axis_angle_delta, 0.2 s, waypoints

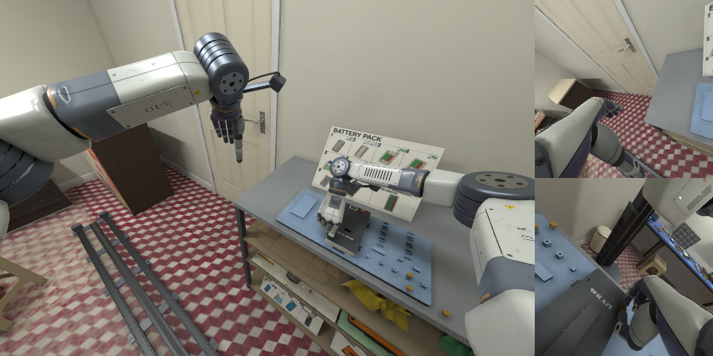R 477 -329 39, -1 0 -100, -77 63 1, 2, tips 18 34 106, 18 58 108, 7 43 67, -9 40 60, -21 39 54. L 589 -39 341, 0 0 -100, -100 0 0, 96, tips 15 12 123, 21 -106 124, 4 -106 125, -13 -107 122, -28 -104 102. Base. Camera 136 -20 559, 79 -18 -58, -23 -97 0

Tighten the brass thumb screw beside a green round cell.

right position: 0.1 -0.1 -0.1; rotation: -0.02 0.00 -1.00 29.0; gripper: 0.0; thumb: 0.1 0.5 -0.2; index: 0.1 -0.6 -0.3; middle: 0.0 0.0 -0.3; ring: 0.0 0.0 -0.1; little: 0.0 0.1 -0.2
left position: 0.0 0.0 0.0
